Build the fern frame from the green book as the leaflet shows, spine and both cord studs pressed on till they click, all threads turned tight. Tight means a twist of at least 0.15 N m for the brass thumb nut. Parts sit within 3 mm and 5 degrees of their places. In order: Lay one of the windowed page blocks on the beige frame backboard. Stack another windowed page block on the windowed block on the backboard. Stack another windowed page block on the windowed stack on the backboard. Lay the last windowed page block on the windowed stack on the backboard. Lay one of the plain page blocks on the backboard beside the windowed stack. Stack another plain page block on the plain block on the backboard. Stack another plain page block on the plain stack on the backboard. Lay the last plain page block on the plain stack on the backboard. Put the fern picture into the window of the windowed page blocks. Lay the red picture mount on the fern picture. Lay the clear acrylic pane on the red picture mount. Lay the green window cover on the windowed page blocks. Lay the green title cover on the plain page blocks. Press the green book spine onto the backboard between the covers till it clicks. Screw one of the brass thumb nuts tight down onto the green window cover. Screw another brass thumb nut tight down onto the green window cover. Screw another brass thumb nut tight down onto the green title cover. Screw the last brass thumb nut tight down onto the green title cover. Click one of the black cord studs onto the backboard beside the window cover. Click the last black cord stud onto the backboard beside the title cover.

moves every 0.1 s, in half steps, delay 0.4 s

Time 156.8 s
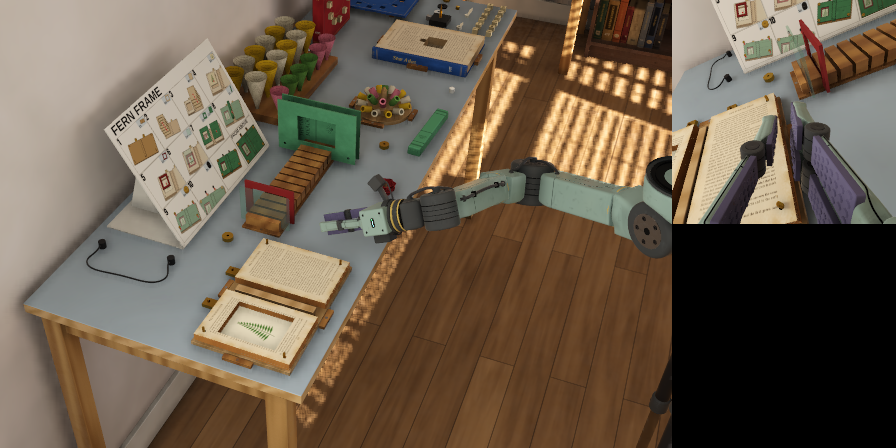C539 R500780598416542534548529582012e611782637

R465514536513494500500
R460512527506498501500
R457514519
R456516517
R459514516
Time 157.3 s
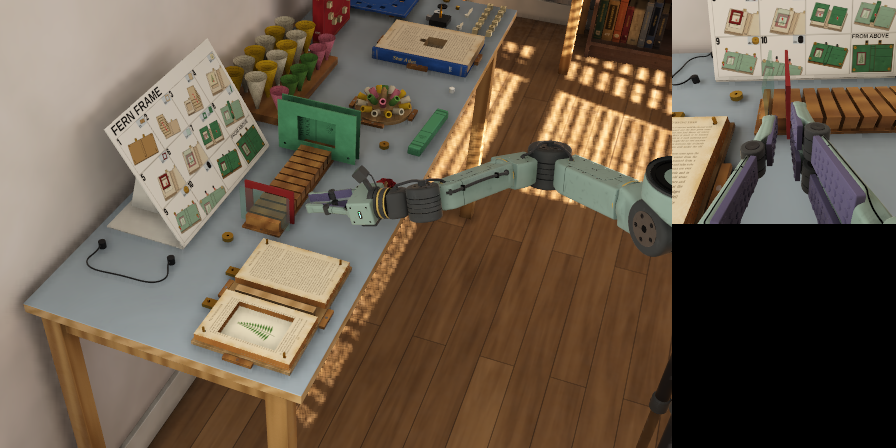C539 R493784617412532536538501593012e621776645

R465512512
R479506507
hold
hold
hold
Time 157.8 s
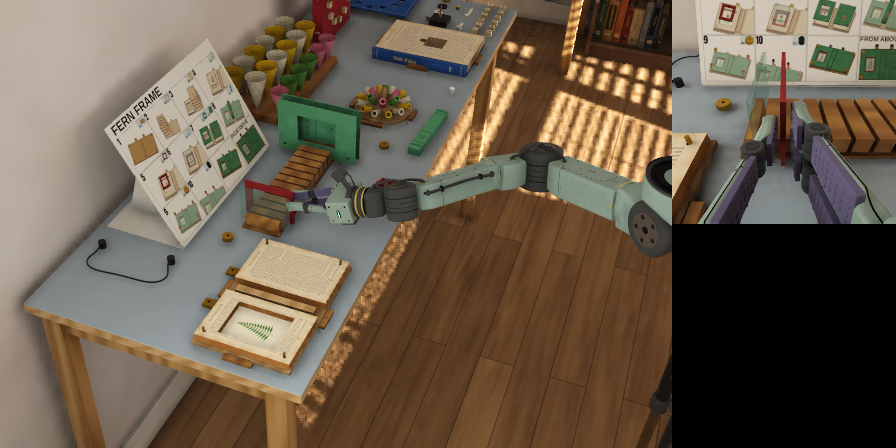C539 R482787622412531536537500593012e616776643

R500502500500500500488
hold
hold
hold
hold
hold
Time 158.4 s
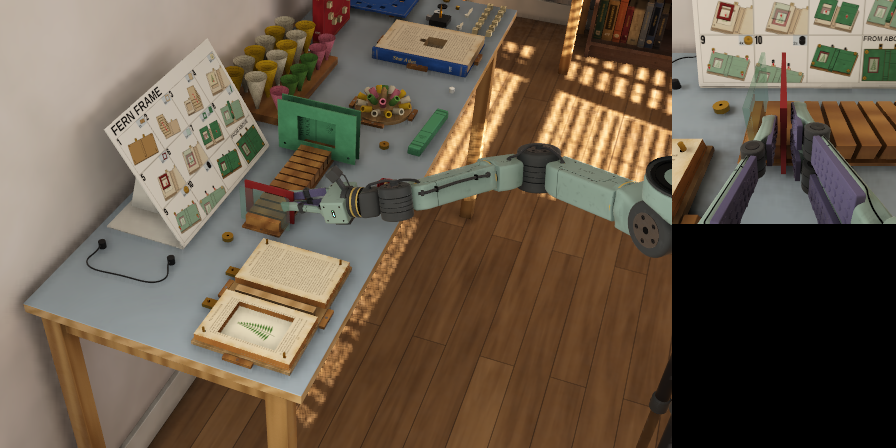C539 R480788623412531536537500593008e614776642

hold
hold
R500496500
R503478499
R505456498
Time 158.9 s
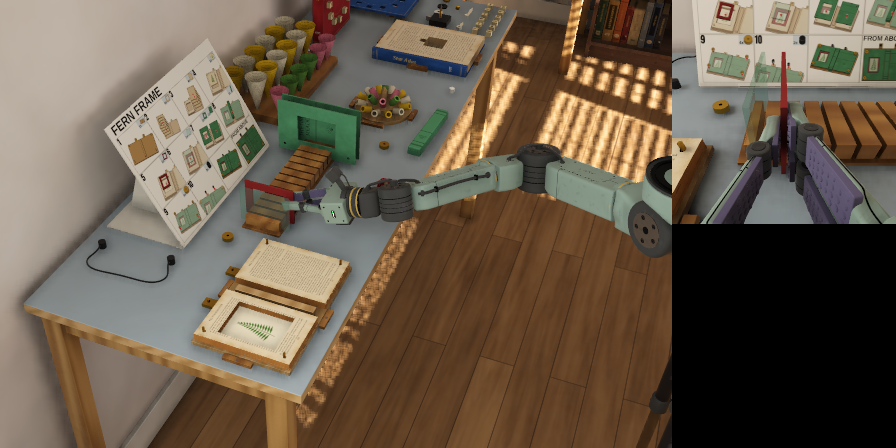C539 R480788623412531536537500593004e614776642

R516430494
R528416489
R544420482
R557430479
R552448481
